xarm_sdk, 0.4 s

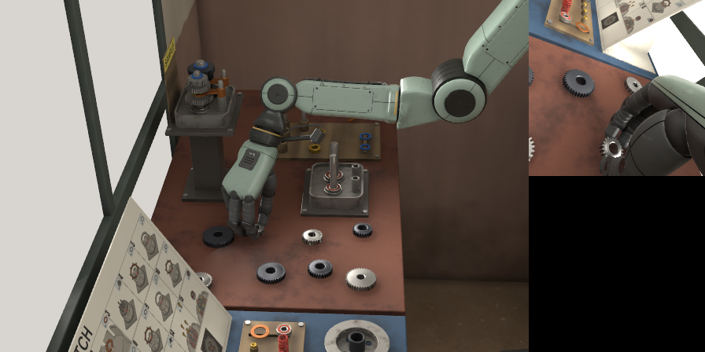R 608 315 33, 0 0 -100, 17 99 0, 22, tips 19 35 149, 31 76 150, 8 76 150, -13 50 69. Base. Camera -75 1550 1079, 39 -74 -55, -90 -44 -5
arm.set_servo_cartesian([608.1, 314.6, 33.3, 179.8, 0.1, 170.4])
arm.set_gripper_position(161)
arm.move_thumb(19.5, 35.0, 148.6)
arm.move_index(31.1, 76.2, 149.6)
arm.move_middle(8.0, 75.5, 149.9)
arm.move_ring(-13.5, 50.3, 69.1)
base.move(0.0, 0.0, 0.0)

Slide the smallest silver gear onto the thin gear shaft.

arm.set_servo_cartesian([579.1, 255.3, 81.9, 180.2, -0.3, 166.6])
arm.set_gripper_position(51)
arm.move_thumb(20.5, 50.0, 144.6)
arm.move_index(30.1, 69.3, 147.6)
arm.move_middle(8.0, 67.5, 146.9)
arm.move_ring(-13.5, 51.6, 67.4)
base.move(0.2, 0.0, 0.0)
